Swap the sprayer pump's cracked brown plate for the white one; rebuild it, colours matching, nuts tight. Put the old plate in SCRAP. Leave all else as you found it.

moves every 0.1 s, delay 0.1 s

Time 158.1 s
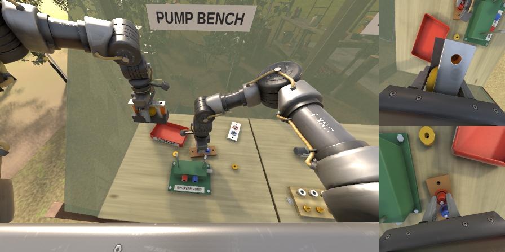C550 R514653337499600500489500599022e566550331 L459602350500600500491500400056e410513318 E500550

R507474504500492500500
R514474509500486500500
R527480518500483500500e522478497
R538487525500482500500e527482496
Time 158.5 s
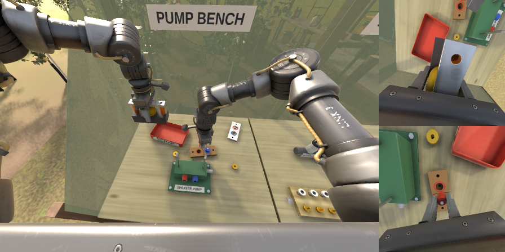C550 R520643341500600500472500596022e572541330 L459602350500600500491500400056e410513318 E500550

R544495530500482500500e528490496
R546500532500482500500e527495496
R547505531500482500500e524499496
R546507531501482500500e525506496
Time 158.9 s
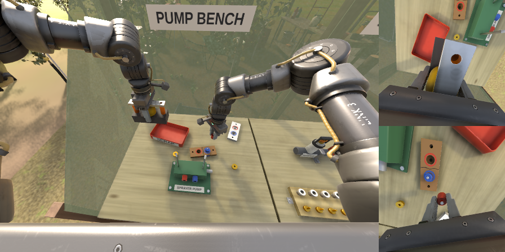C550 R539643353500600499449500586022e583538328 L459602350500600500491500400056e409513318 E500550

R546509532501482500500e525512496
R546510531500482500500e522519497
R545511531500482500500e519520497
R545511531501482500500e514519498
